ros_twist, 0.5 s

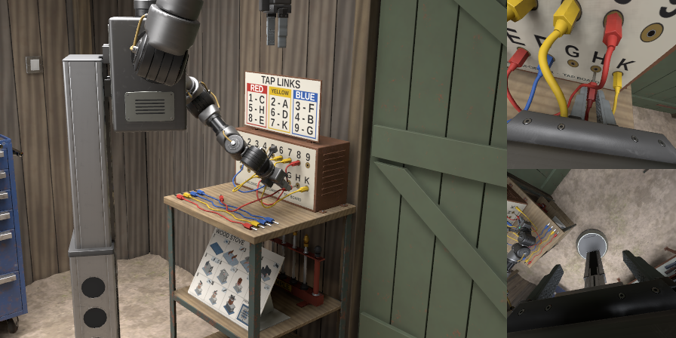R 378 -78 1444, 0 0 -100, 0 -100 0, 110. L 555 421 892, 67 38 -64, 49 -87 0, 17. Base. Camera 1 -1576 1510, 20 94 -26, 98 -21 2

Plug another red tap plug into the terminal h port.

right_twist: {linear: {x: 0.000, y: 0.000, z: 0.000}, angular: {x: 0.00, y: 0.00, z: 0.00}}
right_gripper: {position: 0.110}
left_twist: {linear: {x: 0.057, y: 0.031, z: 0.000}, angular: {x: 0.01, y: 0.01, z: -0.01}}
left_gripper: {position: 0.000}
cmd_vel: {linear: {x: 0.000, y: 0.000}, angular: {z: 0.000}}
